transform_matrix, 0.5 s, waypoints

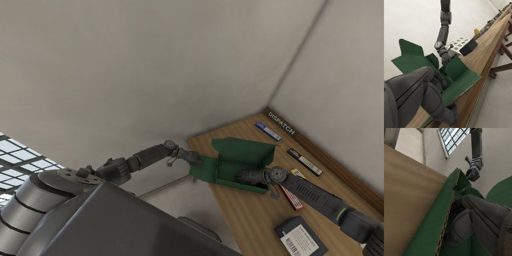R 448 -135 15, 11 2 -99, -8 100 1, 49, tips 13 8 105, 18 70 105, 3 71 105, -10 71 102, -23 73 92. L 429 125 23, 9 -54 -84, -14 83 -55, 26, tips 13 -11 91, 14 -62 92, 5 -37 63, -8 -33 55, -18 -33 50. Base. Head 24 49. Camera 121 32 731, 60 26 -76, 40 -92 0
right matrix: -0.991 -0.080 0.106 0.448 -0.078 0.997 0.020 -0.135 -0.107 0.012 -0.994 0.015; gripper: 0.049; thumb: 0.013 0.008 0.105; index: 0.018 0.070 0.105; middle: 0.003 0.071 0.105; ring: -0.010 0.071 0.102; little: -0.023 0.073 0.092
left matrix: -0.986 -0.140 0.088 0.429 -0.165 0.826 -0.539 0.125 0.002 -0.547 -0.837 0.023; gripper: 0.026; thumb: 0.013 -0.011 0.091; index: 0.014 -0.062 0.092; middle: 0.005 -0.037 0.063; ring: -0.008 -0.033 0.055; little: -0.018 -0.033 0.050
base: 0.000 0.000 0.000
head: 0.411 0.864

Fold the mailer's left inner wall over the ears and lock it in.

right matrix: -0.992 -0.081 0.101 0.447 -0.078 0.996 0.042 -0.135 -0.104 0.033 -0.994 0.007; gripper: 0.034; thumb: 0.015 0.014 0.105; index: 0.018 0.071 0.105; middle: 0.003 0.071 0.106
left matrix: -0.988 -0.131 0.085 0.430 -0.157 0.822 -0.547 0.127 0.002 -0.554 -0.833 0.034; gripper: 0.021; thumb: 0.013 -0.012 0.091; index: 0.015 -0.052 0.092; little: -0.018 -0.032 0.050
base: 0.000 0.000 -0.001
